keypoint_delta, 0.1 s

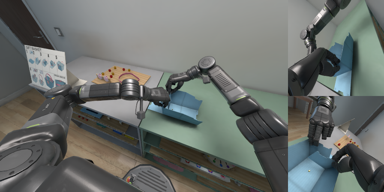R 150 406 416, -25 97 -6, -95 -23 19, 0, tips 17 39 124, 26 49 125, 8 50 125, -10 43 56, -22 42 51. L 93 409 321, 26 93 27, -95 29 -11, 0, tips 16 -41 124, 27 -50 125, 8 -52 124, -10 -43 56, -22 -42 51. Base. Head 22 44. Camera 509, -1 73 69, 100 2 0

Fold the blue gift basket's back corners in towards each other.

R500500500t502526487i493486494m497490494r500500500l501500500 L505498509502502492503504480t502474488i492513494m498510494r500501500l500500500
